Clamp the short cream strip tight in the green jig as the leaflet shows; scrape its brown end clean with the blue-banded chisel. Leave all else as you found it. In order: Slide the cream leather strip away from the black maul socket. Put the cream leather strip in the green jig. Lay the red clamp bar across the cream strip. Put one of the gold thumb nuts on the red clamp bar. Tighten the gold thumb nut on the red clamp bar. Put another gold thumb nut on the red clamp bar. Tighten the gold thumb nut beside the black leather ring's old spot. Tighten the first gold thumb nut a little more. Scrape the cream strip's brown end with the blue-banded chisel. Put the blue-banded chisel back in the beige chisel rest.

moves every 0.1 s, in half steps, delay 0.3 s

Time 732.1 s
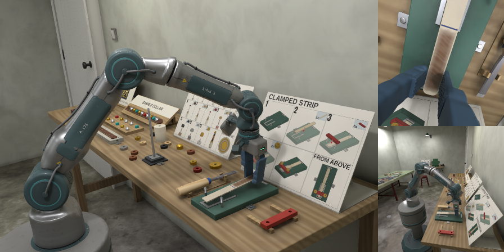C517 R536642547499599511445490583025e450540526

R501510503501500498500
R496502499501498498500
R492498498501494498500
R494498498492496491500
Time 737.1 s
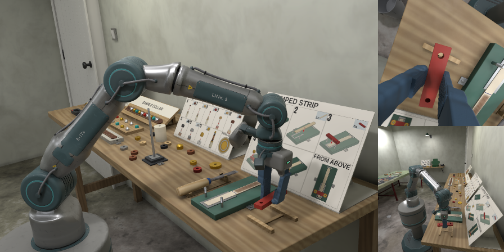C517 R537633502493600506422490561025e449539509

R406498552499406502500
R409498549499410502500
R418502545499418502500
R444516530500444500500
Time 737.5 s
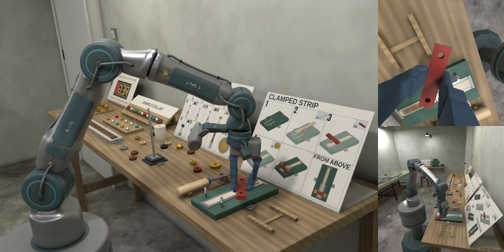C517 R515632515491600499401491488025e434528515

R470528516502472501500
R488522505501490503500
hold
hold
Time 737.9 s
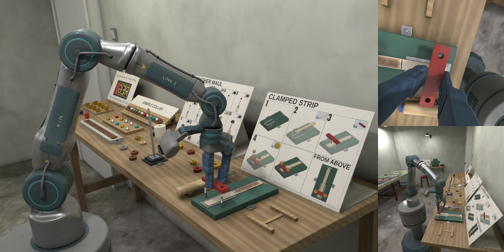C517 R503635521492600495415490448025e425524518

hold
R498498499501500498500
R499500497501500496500
R499500496502500494500
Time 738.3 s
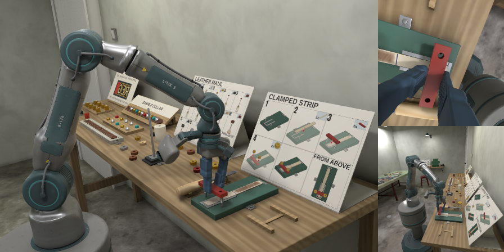C517 R502637522491599495416490446025e426524518

R499502497
R498504499
R498506499
R498506499
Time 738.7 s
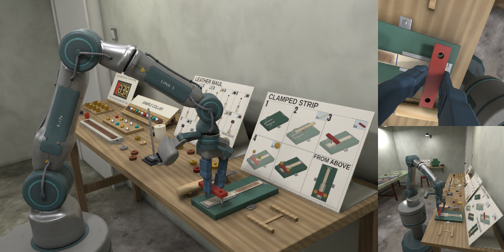C517 R502638521494600496416492446025e425524518

R496506499
R496506501
R497506501
R497506501
